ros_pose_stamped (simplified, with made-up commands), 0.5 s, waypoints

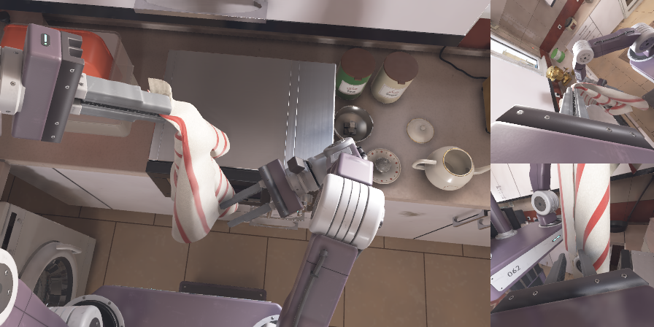R 329 -57 1285, -46 84 -28, 86 50 8, 30. L 362 17 1694, 17 -81 -56, -45 44 -78, 3. Camera 158 -109 2122, 32 4 -95, 10 -99 0
right_pose: {position: {x: 0.3290, y: -0.0573, z: 1.2855}, orientation: {x: -0.376, y: -0.705, z: -0.328, w: 0.504}}
right_gripper: {position: 0.0297}
left_pose: {position: {x: 0.3623, y: 0.0167, z: 1.6937}, orientation: {x: 0.245, y: -0.848, z: 0.469, w: 0.036}}
left_gripper: {position: 0.0027}

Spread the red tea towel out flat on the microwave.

right_pose: {position: {x: 0.3251, y: -0.0495, z: 1.2844}, orientation: {x: -0.376, y: -0.705, z: -0.328, w: 0.504}}
left_pose: {position: {x: 0.3622, y: 0.0169, z: 1.6939}, orientation: {x: 0.245, y: -0.848, z: 0.469, w: 0.036}}
left_gripper: {position: 0.0000}
